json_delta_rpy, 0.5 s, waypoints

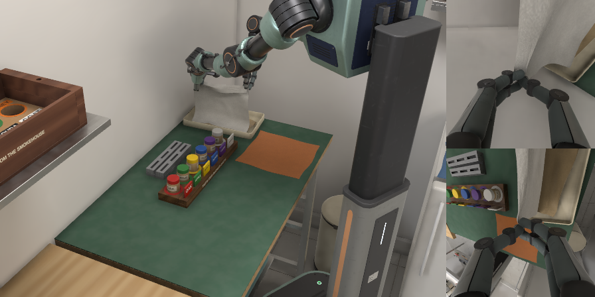R 582 -27 194, -22 36 -91, 49 -76 -42, 0, tips 0 -4 142, 12 6 145, -12 4 145. L 745 91 175, 59 -39 -71, -46 55 -69, 0, tips 0 6 142, 12 -2 144, -12 -5 145. Base. Camera -898 1148 1106, 68 -49 -54, -58 -82 2

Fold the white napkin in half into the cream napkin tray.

{"right": {"position": {"x": 0.0, "y": -0.1, "z": 0.1}, "thumb": {"thumb_x": 0.0, "thumb_y": 15.7, "thumb_z": -9.0}, "index": {"index_x": 0.0, "index_y": -13.9, "index_z": -7.3}, "middle": {"middle_x": 0.0, "middle_y": -11.6, "middle_z": -6.4}}, "left": {"position": {"x": -0.8, "y": 0.2, "z": 1.8}, "rotation": {"roll": 0.1, "pitch": -0.1, "yaw": 0.0}, "thumb": {"thumb_x": 0.0, "thumb_y": -13.3, "thumb_z": -7.3}, "index": {"index_x": 0.0, "index_y": 11.1, "index_z": -6.0}, "middle": {"middle_x": 0.0, "middle_y": 12.6, "middle_z": -6.1}}, "base": {"forward": 0.7, "left": -0.4, "turn_left": 0.0}}
